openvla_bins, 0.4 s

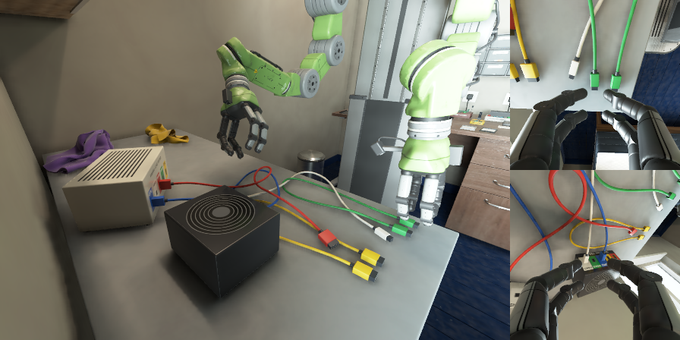R -26 -50 547, 11 96 -24, 80 -23 -55, 36, tips 18 -26 146, 18 26 147, -18 26 147, -18 -26 147. L 317 81 449, 12 94 32, 71 -31 64, 22, tips 18 19 147, 18 -19 147, -18 -19 147, -18 19 147. Base. Camera 325, -2 -91 -41

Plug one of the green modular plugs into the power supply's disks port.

128 128 128 128 128 128 73 128 128 128 128 128 128 128 128 128 128 128 128 128 138 132 128 126 129 49 128 129 128 128 128 128 128 128 128 128 128 128 128 128 128
